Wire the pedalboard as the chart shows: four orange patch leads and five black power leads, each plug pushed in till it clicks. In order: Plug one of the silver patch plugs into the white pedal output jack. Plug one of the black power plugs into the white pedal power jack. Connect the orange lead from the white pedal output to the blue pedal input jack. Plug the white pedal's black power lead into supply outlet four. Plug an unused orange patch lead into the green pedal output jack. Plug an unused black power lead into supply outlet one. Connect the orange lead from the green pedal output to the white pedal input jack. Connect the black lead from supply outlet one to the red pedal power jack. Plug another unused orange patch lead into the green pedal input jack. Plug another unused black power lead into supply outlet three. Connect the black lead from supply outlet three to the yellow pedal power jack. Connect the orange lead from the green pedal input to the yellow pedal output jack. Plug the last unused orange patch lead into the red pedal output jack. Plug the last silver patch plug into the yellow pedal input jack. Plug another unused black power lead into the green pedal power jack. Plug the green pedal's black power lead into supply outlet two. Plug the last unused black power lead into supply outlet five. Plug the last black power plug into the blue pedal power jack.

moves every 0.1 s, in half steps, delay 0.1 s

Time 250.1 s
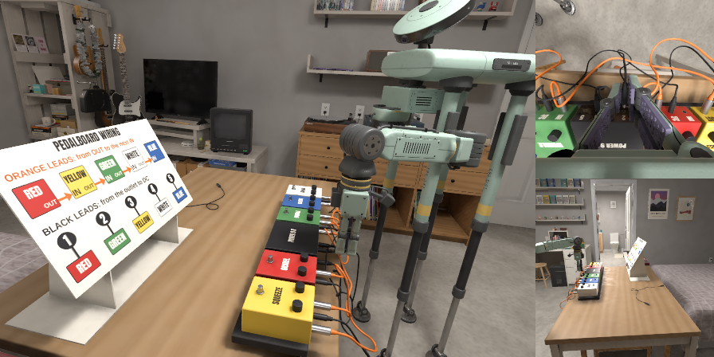C519 R550593400500600500483500402010e630541441

R500498500
hold
hold
R493500501
R483500503
R472504507
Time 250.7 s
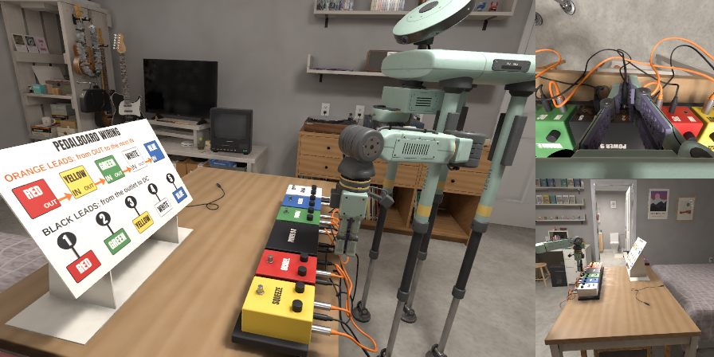C519 R549593400500600500483500402010e629541441

R470508508
R480516504
R491524500
R498524499
R500516500
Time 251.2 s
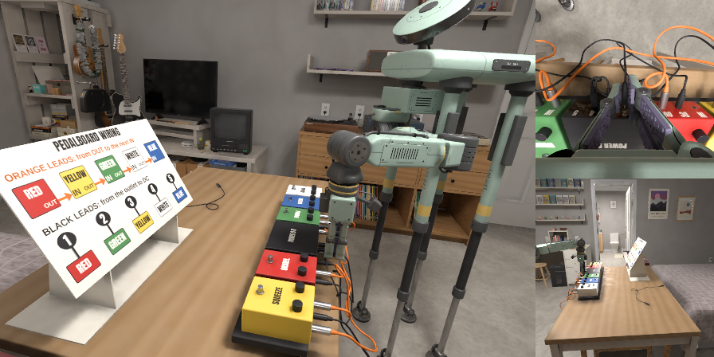C519 R544597401500600500483500402010e625543441

R500508500
R499504502
R495502502
R490500502
R486500502
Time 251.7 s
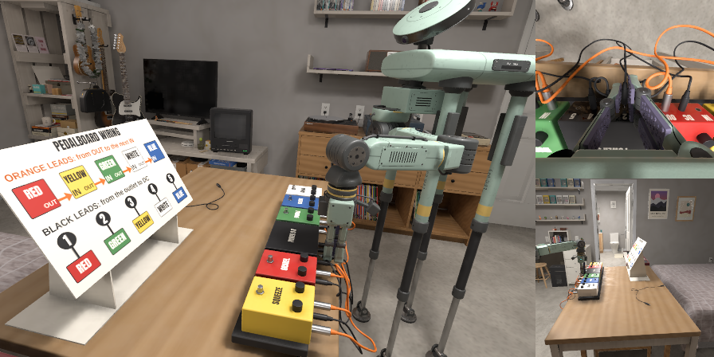C519 R543599401500600500483500402010e625544440

R486500502
R481500502
R479500503
hold
R486500502
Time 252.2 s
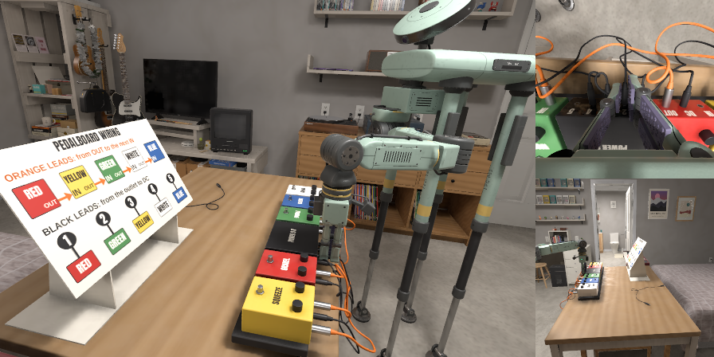C519 R541599402501600500483500402009e622544440

hold
hold
R495500502e500492500
R497500501501500503510
R500500500501500503506
R500500500
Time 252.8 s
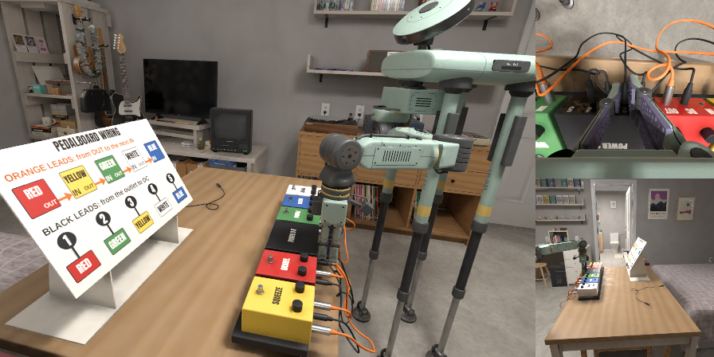C519 R540599402500600500483500402012e622543440

hold
R500498500
R500488500
R503476499
R505454498
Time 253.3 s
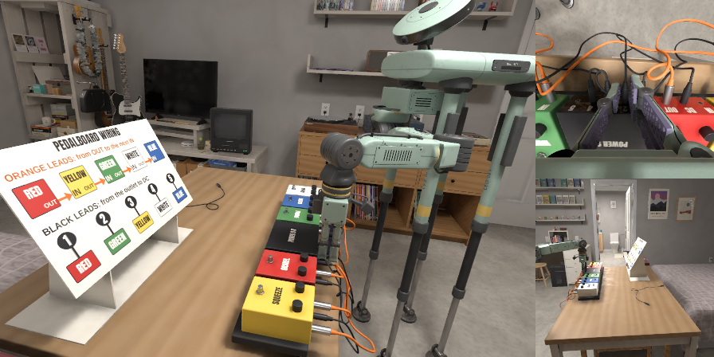C519 R540597402500600500483500402015e622543440

R505438503500502500500
R496436518500504500500
R483446536500506500519e494468504
R464468558500512500500e486476502
R450484578500516500500e478488501
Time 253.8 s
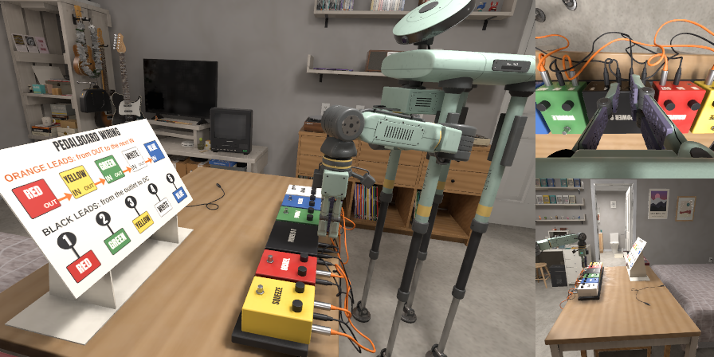C519 R539583407499600500479500402018e622537441

R442496590500516500500e470498499
R440498595500518500500e462496500
R440500595503518499500e455496501
R440500594503518499500e453496502
R438500595500518500500e445498503
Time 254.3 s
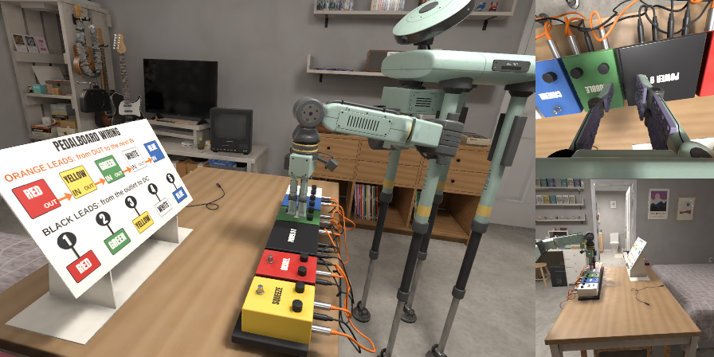C519 R523582431500600500464500407035e613534441

R437500596500518500500e442498506
R439502597502518501500e438498509
R440502595502518501500e439498511
R440500595502518501500e431496516
R437500596500518500500
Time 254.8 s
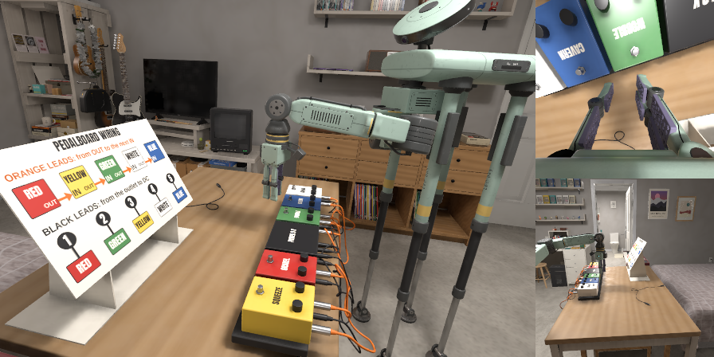C519 R507582457500600500448500414035e597534443

R438500595499518502500
R440500595501518503500e425498529
R439498597502518501500e422496534
R439498593500518500500e421496540
R437500596500518500500e421496547
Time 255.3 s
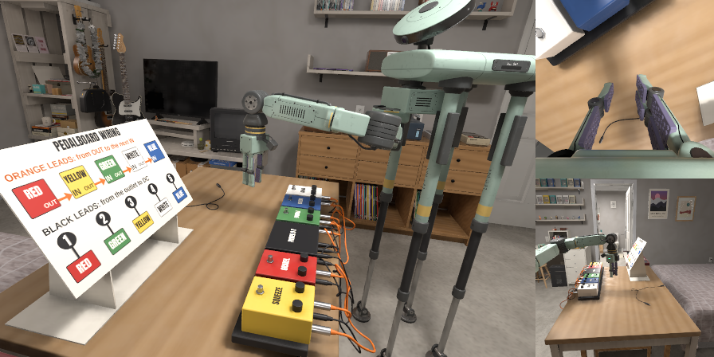C519 R490582483500600500435500424035e576533450

R440502594501518503500
R440500595501518503500
R439500597502518501500e425502562
R439500597500518500500e425496571
R437500596499518502500e429498575
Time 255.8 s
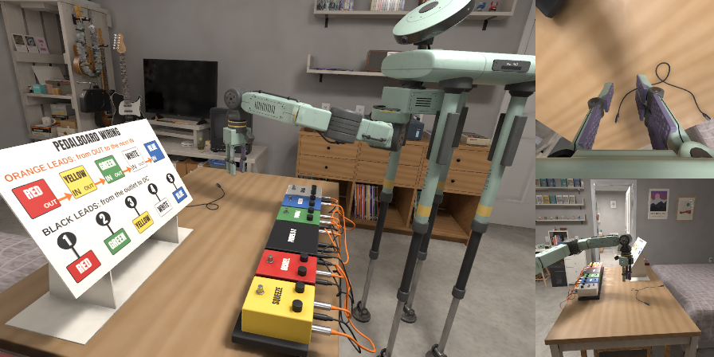C519 R473582508500600501423501436035e555533464

R439500593499518502500e434502579
R440502595501518503500e438502584
R446508587501516503500
R451514576501514503500
R463530555499510502500
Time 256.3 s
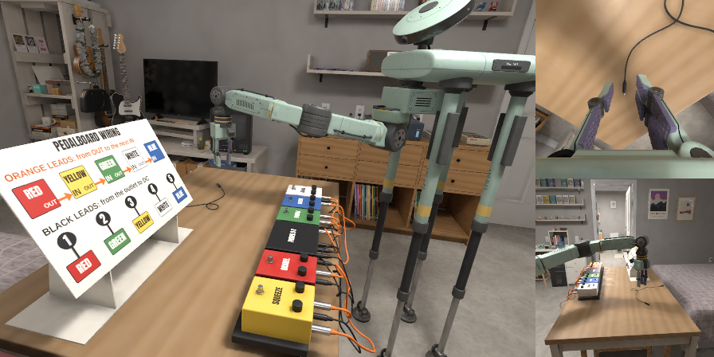C519 R458583532500600501414500449035e538533486

R478544534499506502500
R490550513
R496550503
R500540500e502514492
R500528500
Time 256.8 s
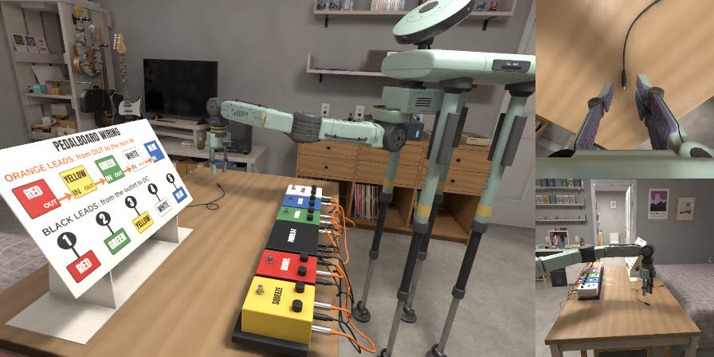C519 R454595539500600501412500453035e532540495

hold
hold
hold
R501500498500502500500
hold
hold
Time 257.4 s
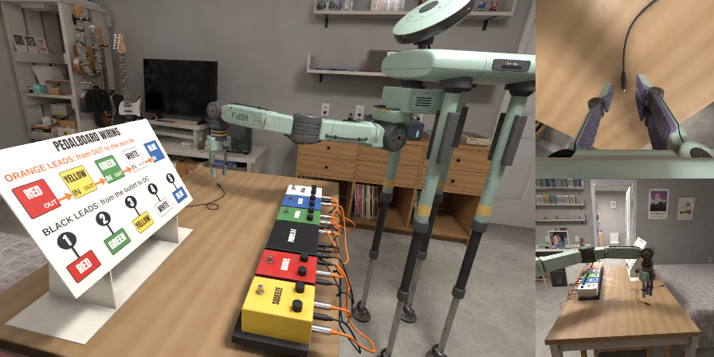C519 R454597539499600501412500453035e533541494

R500514500500498500490
R502530501501496498500
R502546501
R502552501498498499500
R502546501
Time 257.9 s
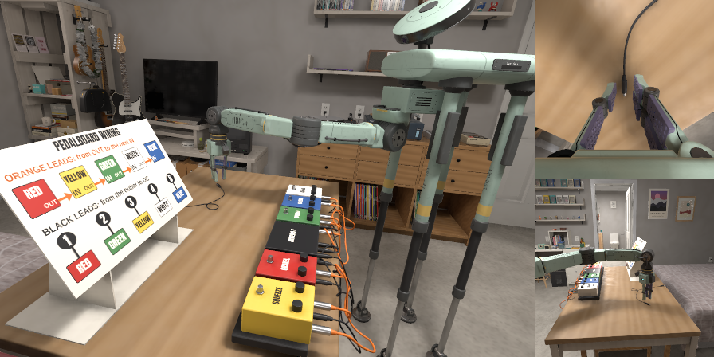C519 R454602539500600501412500452025e532544494

R499532502500500500500
R500516500
hold
hold
hold
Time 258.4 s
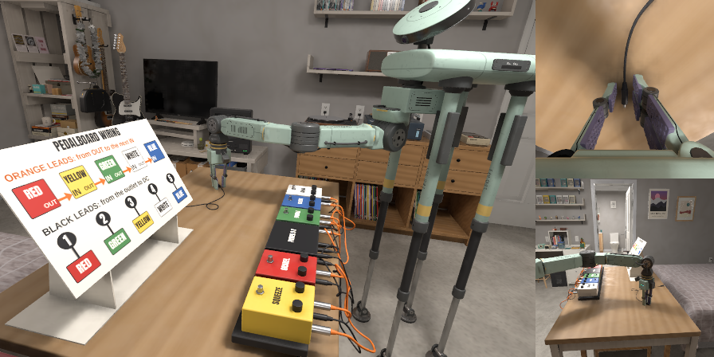C519 R454610539500600500413500451025e532548494

R500500500500500500476
hold
hold
hold
hold
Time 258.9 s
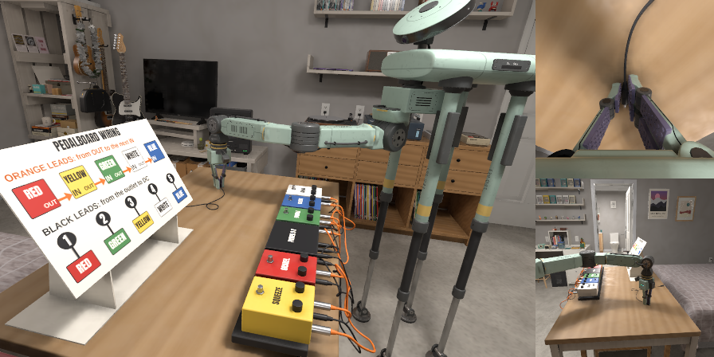C519 R454610539500600500413500451011e532548493

hold
hold
hold
hold
hold
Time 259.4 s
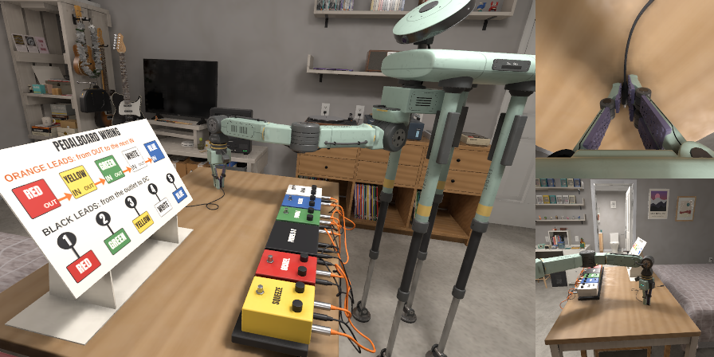C519 R454610539500600500413500451010e532548493

R500488500e499484502
R500472500
R500448500
R501432498
R504420495500498500500
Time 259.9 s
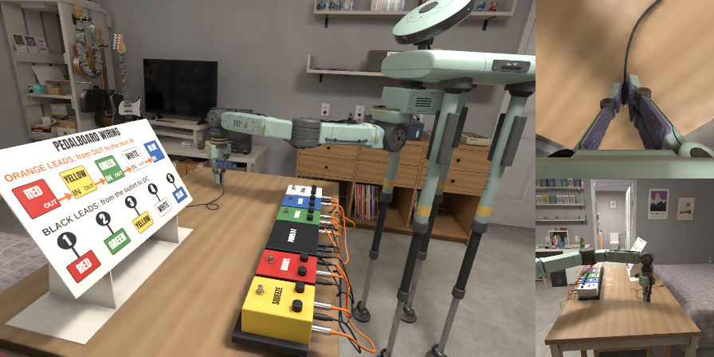C519 R454602539500600500413500451010e532544494

R513418486500496500500e510456489
R530426470500492500500e523458465
R548438454501490498500e535464444
R566454436501486498500
R574468427501482498500
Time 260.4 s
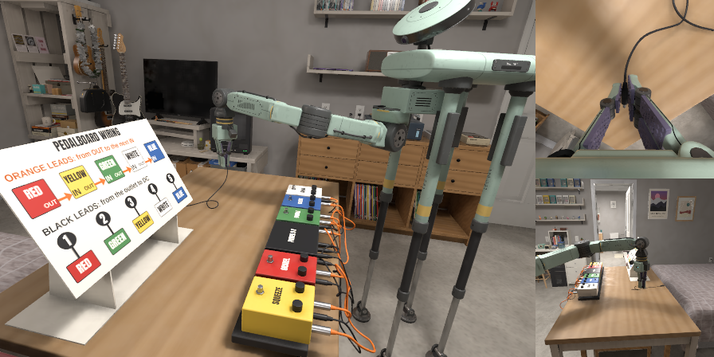C519 R462583531499600500416500446010e538534486

R579482418501482498500
R579492416499482497500e573490420
R581500412499480497500e581492421
R579502416501482498500e585500427
R578504415501482498500e586502434
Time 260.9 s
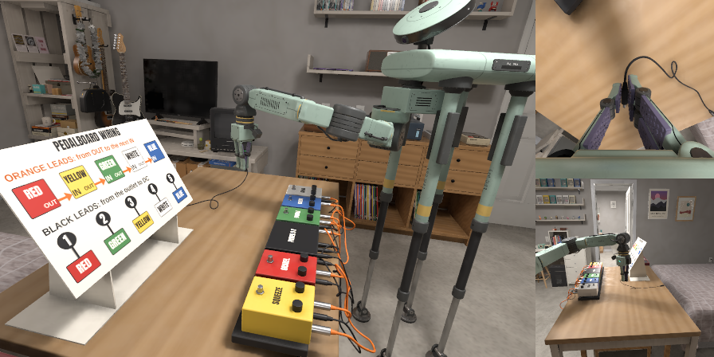C519 R483580509499600500426499432010e557531464

R576504419501482498500e586502443
R568502426501484498500e579500455
R560502433499486497500
R554502441499488497500
R552502447501488498500
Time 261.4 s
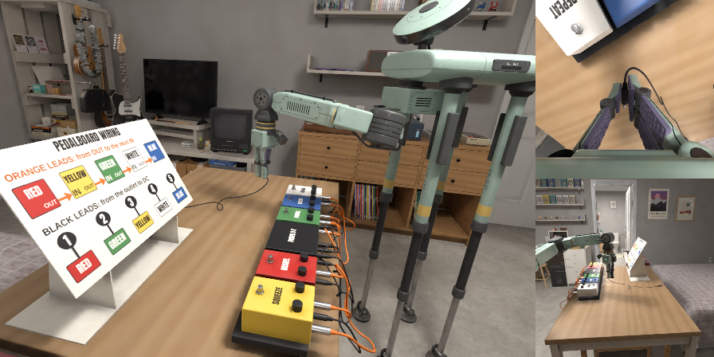C519 R501580490499600500437499422010e579531449

R548502450501490498500
R546502449501490498500e560500482
R546502449500488500500e560500484
R546500449500488500500e561500487
R549502448498490499500
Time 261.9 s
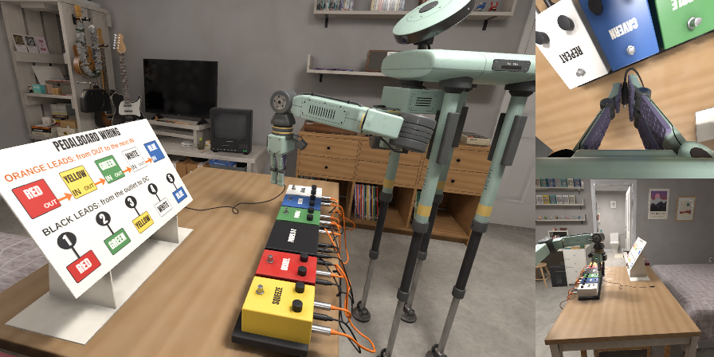C519 R514581476499600500445500416010e596533443

R549500448499490497500
R549502448501488498500
R546502449500488500500
R546502449500490500500e561500498
R548500450500490500500
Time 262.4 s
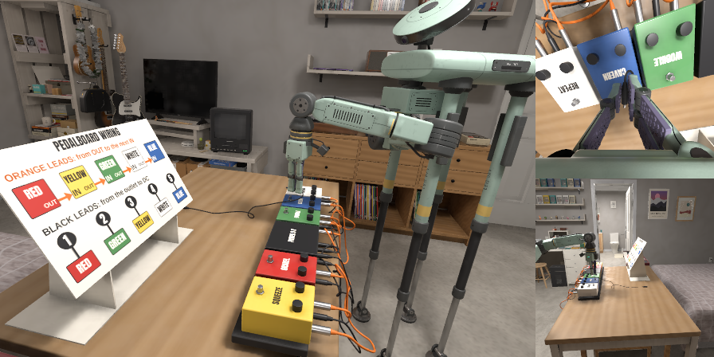C519 R527581462499600500454500411010e612535441

R546500449498490499500
R547502447499488497500
R546502449501488498500
R548500450500488500500
R548500450498490499500e551500509
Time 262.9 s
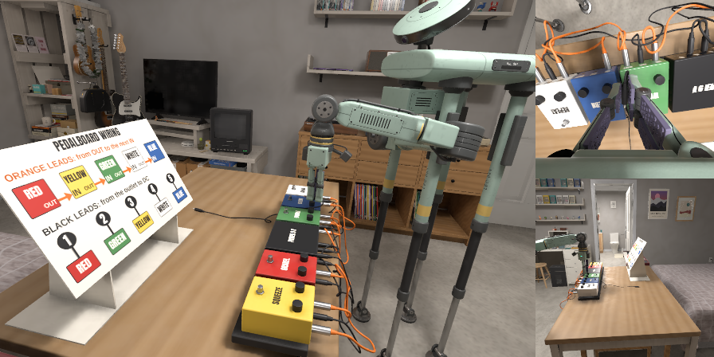C519 R540581448500600501464501407010e627536442

R546502449498490499500e549500510
R544502448500490500500e544502510
R543504447500488500500
R532510446500488500500
R523516442498490499500
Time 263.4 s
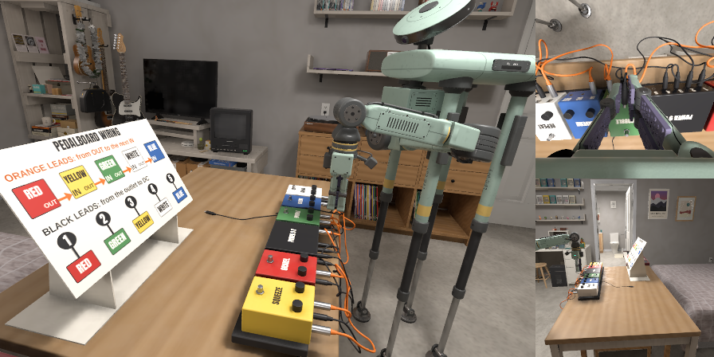C519 R552582435500600500473500404010e639537444

R510522441498490499500
R501528445498490499500e493510497
R493536455498492499500e485508495
R484542468500494500500e483512494
R480546486
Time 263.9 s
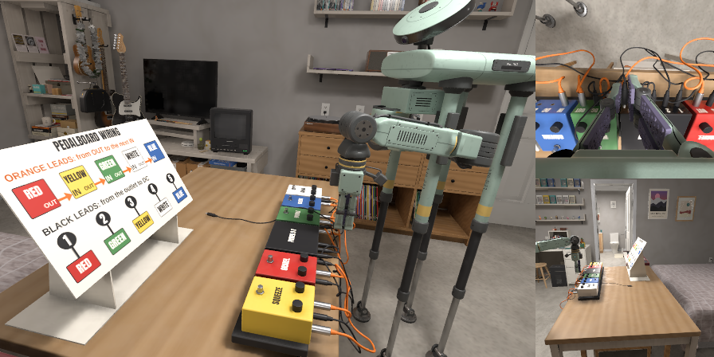C519 R553589421500600500481500402010e639541444

R478544499
R483534503
R488522503
R496510500
hold
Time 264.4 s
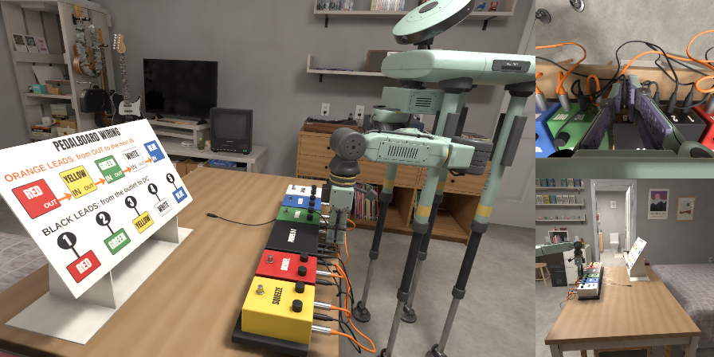C519 R548598420500600500482500402010e635545442

R500500500
hold
hold
hold
hold
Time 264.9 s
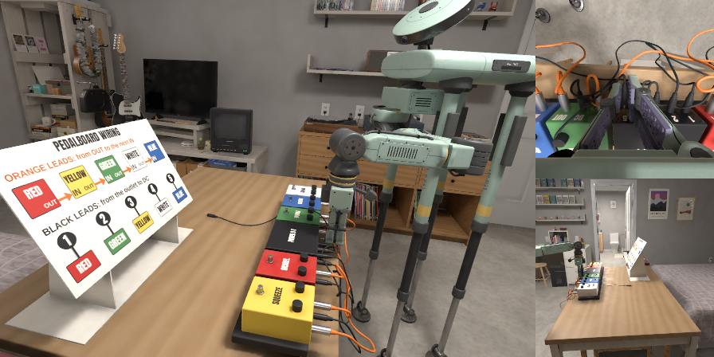C519 R548598420500600500482500402010e635546442

hold
hold
R498500499
R496502498
R491502500
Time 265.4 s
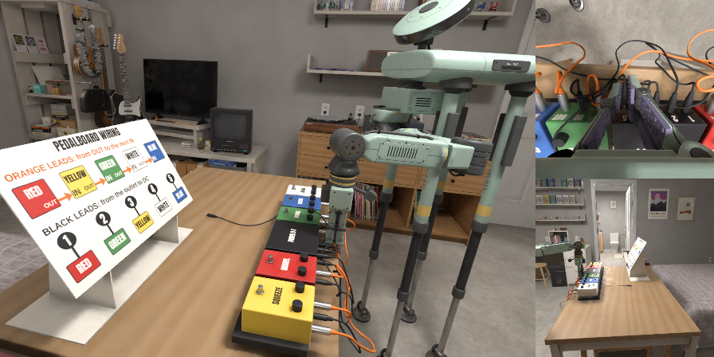C519 R548598420500600500482500402010e635546442

R486500502
R483500503
R485500504
R483498503
R480500504
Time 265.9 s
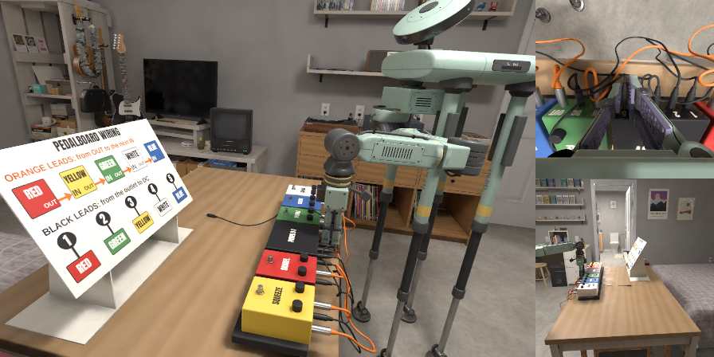C519 R545599421501600500482500402010e632546441

hold
hold
hold
R496500500
R498500499498500504510
R500500500499500502505
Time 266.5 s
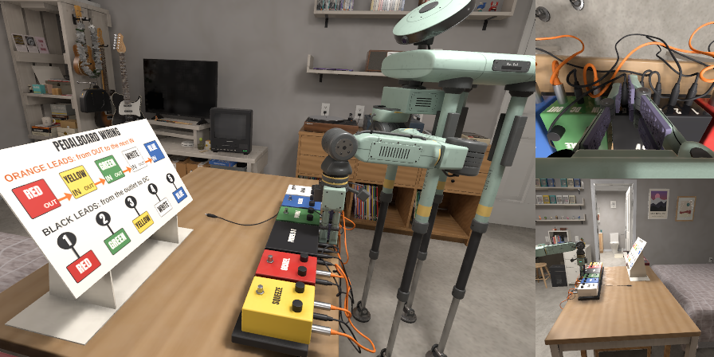C519 R544599421501600500482500402010e631546441

hold
hold
R500498500
R500488500
R502476501
R504458500e505476503
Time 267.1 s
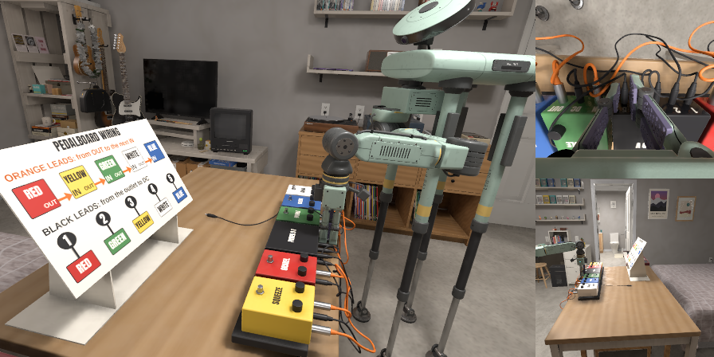C519 R544598421500600500482500402015e632546441

R504442500e503464504
R489440508e490464502
R469446519500502500520
R444466534500504500500
R426482545500504500500
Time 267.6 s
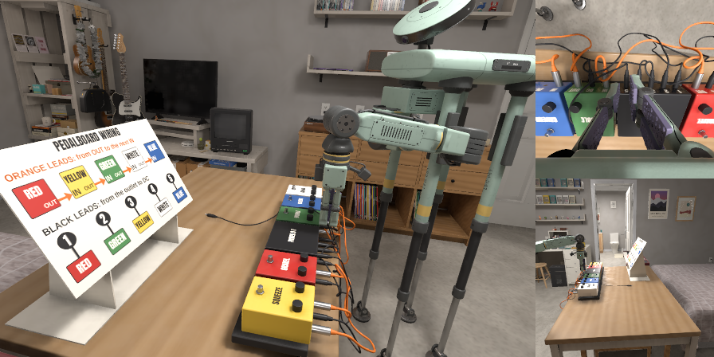C519 R542584423500600500482500402016e629538442

R414496552500506500500e422490496
R406498553500506500500e416490500
R403500556501506503500e410492504
R403500556501506503500
R405500557499506502500
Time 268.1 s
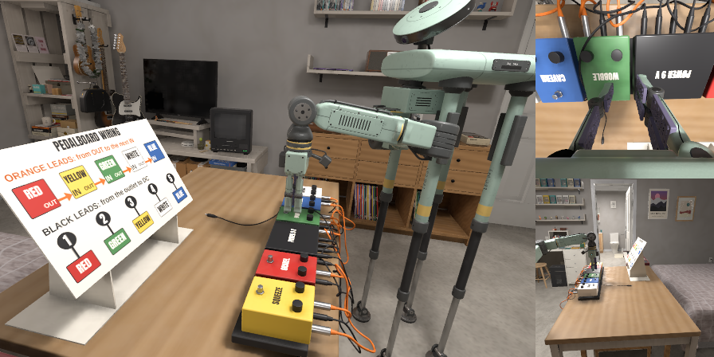C519 R519582436500600500477500403035e608535441

R406500555499506502500
R406502555499506502500e411496524
R406502555499506502500e408492532
R406500555499506502500e407494538
R406500555e406498544
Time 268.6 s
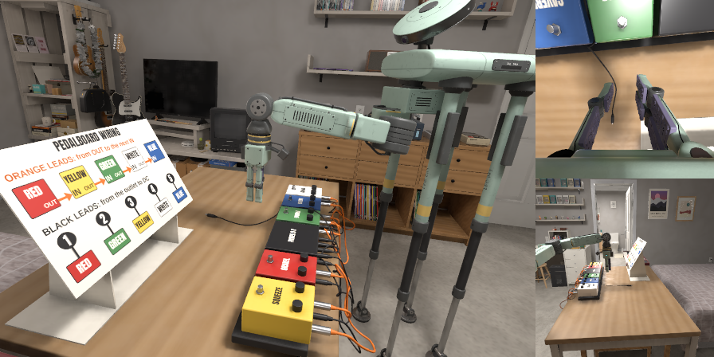C519 R493582451500600500471500404035e583535447

R403500556499506502500e405500552
R406500555499506502500e413500558
R412506551499506502500
R425516542499504502500
R447532528
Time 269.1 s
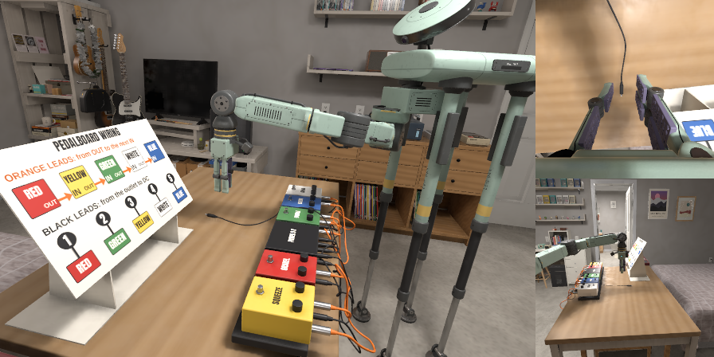C519 R468582466500600500467500406035e558535462

R471544515499502502500
R487550505
R496550503
R500540500e506516492
R501524498e507504494
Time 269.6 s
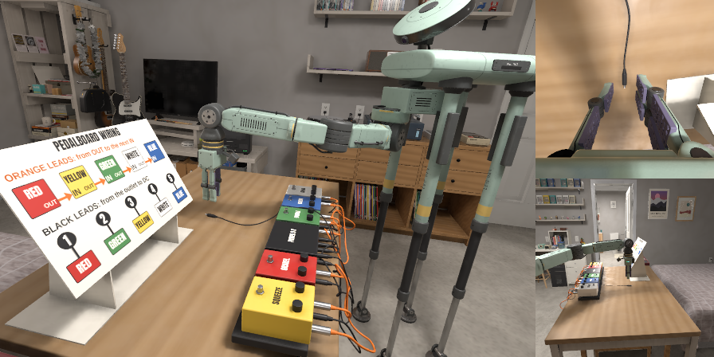C519 R460594470499600500465500406035e551541467

R500510500
hold
hold
hold
R503516499500500500489
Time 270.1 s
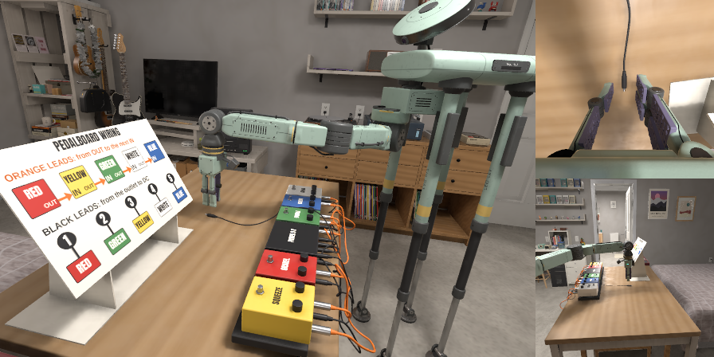C519 R460597470499600500465500406035e551542467

R503534499
R503548499
R500550500
R502546501
R501532498
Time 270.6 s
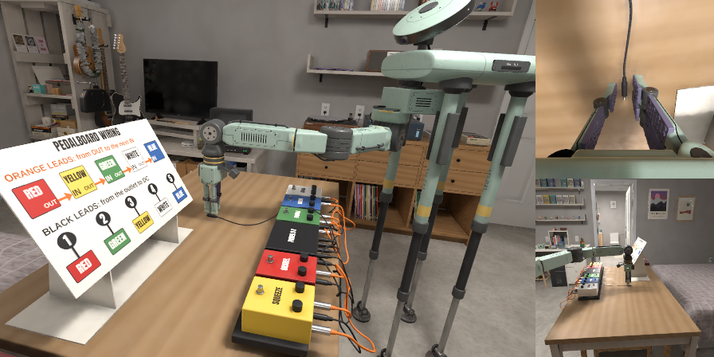C519 R461606470499600500465500406024e551547466

R500516500
R500504500
hold
R500500500500498500476
hold
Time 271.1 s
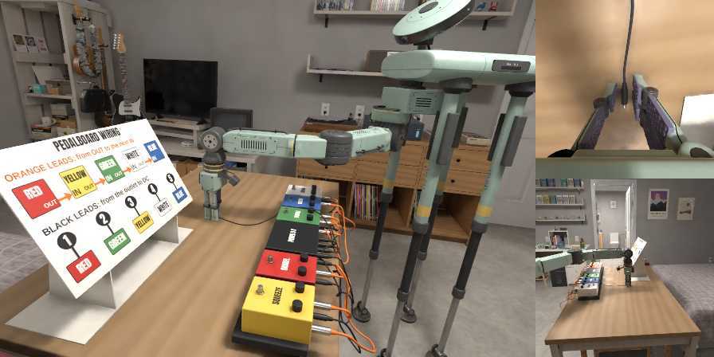C519 R461610470499600500465500406024e552549465

hold
hold
hold
hold
hold
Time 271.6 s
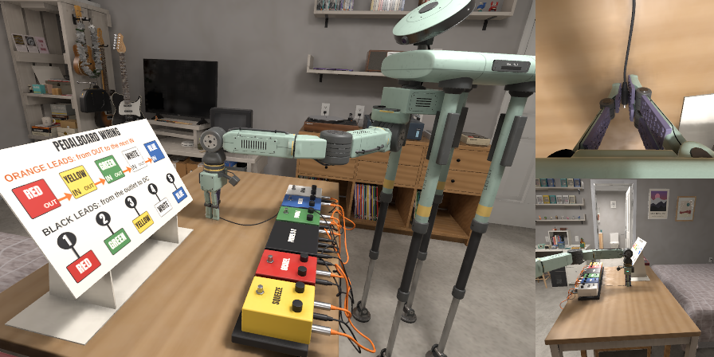C519 R461610470499600500466500406010e552549465

hold
hold
hold
R500488500
R500474500
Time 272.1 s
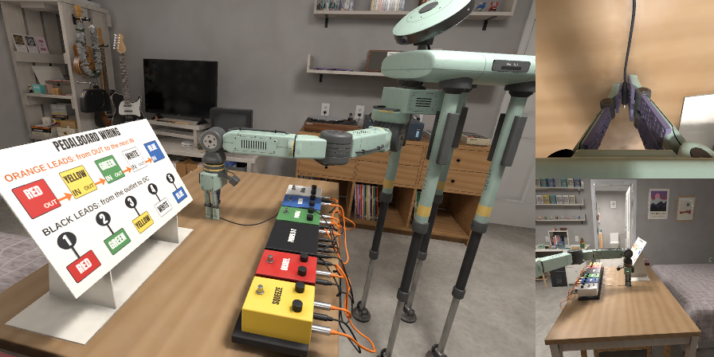C519 R461610470499600500466500406010e552549465

R500454500e499470502
R500436500
R504420497
R509414495501500498500
R524412487e517454492
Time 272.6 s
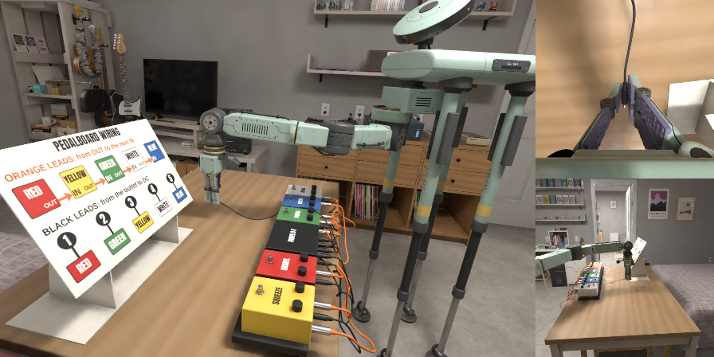C519 R461594470499600500466500406010e552542466

R538410480e533448482
R552410474500498500500
R559412468
R563414465501498498500
R565412466
